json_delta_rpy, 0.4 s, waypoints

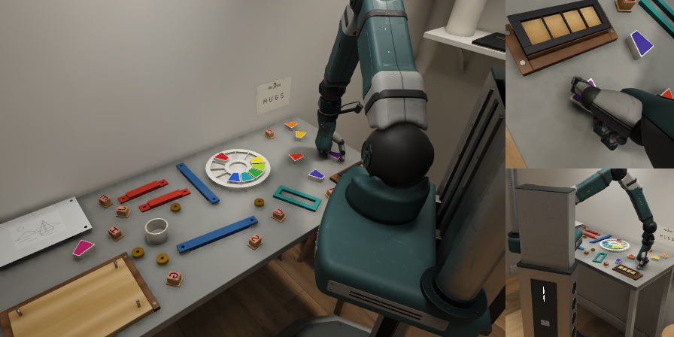R 236 -474 0, -10 -59 -80, 14 79 -60, 0, tips 78 79 79, 23 42 61, 6 40 64. Base. Camera 105 580 672, 29 -75 -60, -92 -38 3

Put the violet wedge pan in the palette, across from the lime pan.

{"arm": {"position": {"x": -0.1, "y": 0.0, "z": 6.0}, "rotation": {"roll": -0.2, "pitch": 0.1, "yaw": -0.1}, "thumb": {"thumb_x": -9.7, "thumb_y": 5.8, "thumb_z": -0.3}, "index": {"index_x": -0.2, "index_y": 0.1, "index_z": 0.0}}, "base": {"forward": 0.2, "left": 0.0, "turn_left": 0.0}}
